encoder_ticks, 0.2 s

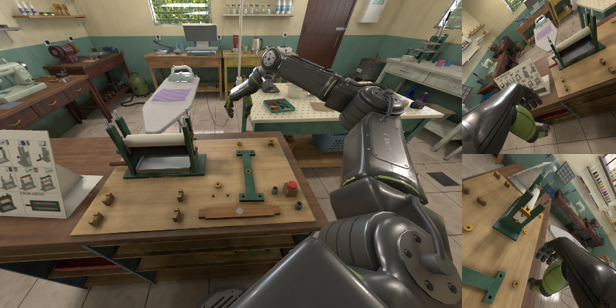R joints 109 63 -98 74 114 -68 -45, 559 -386 226, 12 -10 -99, 63 78 0, 44, tips 15 18 124, 21 76 126, 4 76 126, -13 77 122, -28 79 109. L joints 82 74 -27 118 97 -107 28, 353 329 342, 0 0 -100, -97 26 0, 44, tips 15 -18 124, 21 -76 126, 4 -77 125, -13 -77 122, -28 -79 109. Torso joints 432. Base. Head -33 42. Camera 93 -46 528, 62 -40 -67, -54 -84 0
3293,2764,934,2889,3347,1273,1540,44,15,18,124,21,76,126,4,76,126,-13,77,122,-28,79,109,2977,2888,1742,3395,3149,831,2371,44,15,-18,124,21,-76,126,4,-77,125,-13,-77,122,-28,-79,109,432,0,0,2048,1674,2526

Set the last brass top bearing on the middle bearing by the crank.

3246,2807,942,2868,3350,1291,1477,44,15,17,124,21,76,126,4,76,125,-13,77,122,-28,79,109,2977,2888,1742,3395,3148,831,2371,44,15,-18,124,21,-76,126,4,-77,125,-13,-77,122,-28,-79,109,432,0,0,2048,1674,2526
